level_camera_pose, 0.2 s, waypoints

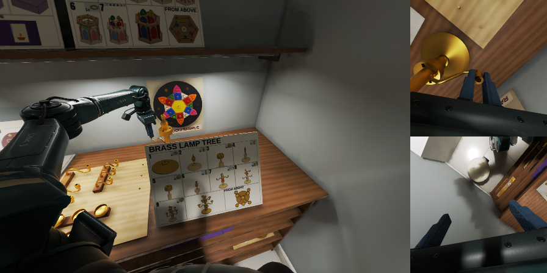R 498 140 32, 0 100 -1, -91 0 42, 110. L -280 392 580, 0 100 0, -66 0 75, 15. Base. Head 25 35. Camera 556, 0 57 82, 100 0 0
R625535258500600499409500542110 L430598395500600500434500575015 B500500500 E500500

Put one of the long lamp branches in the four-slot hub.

R624535258 L430600395500600500434500575000 E499500
